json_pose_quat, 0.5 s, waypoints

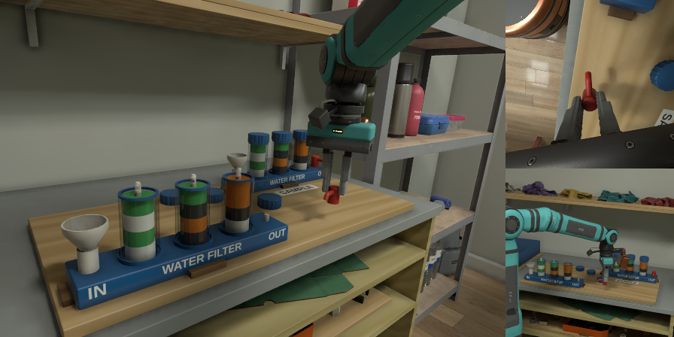R 465 -338 88, 0 -1 -100, 94 34 0, 20. Camera 144 185 267, 70 -67 -25, -68 -73 5
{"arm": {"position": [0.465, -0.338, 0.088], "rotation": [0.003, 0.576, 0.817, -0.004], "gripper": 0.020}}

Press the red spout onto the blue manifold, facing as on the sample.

{"arm": {"position": [0.482, -0.265, 0.109], "rotation": [0.001, 0.282, 0.959, -0.005], "gripper": 0.010}}
